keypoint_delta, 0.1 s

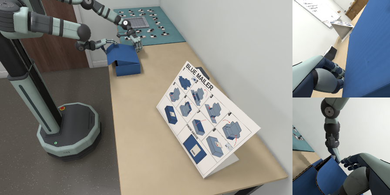R -237 628 1100, 68 71 21, 67 -71 22, 81, tips 13 -15 102, 18 89 104, 3 90 105, -11 90 102. L -58 668 1135, 19 95 -24, -60 31 74, 0, tips 12 -37 103, 18 -44 105, 4 -42 105, -10 -42 102. Base. Camera 1511, 1 71 70, 100 -1 0

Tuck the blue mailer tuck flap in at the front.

R515495503505495499498500498t500507502i500500500m500500500r500500500 L500501499t502498499i499502499m500502500r500500500 B500500500
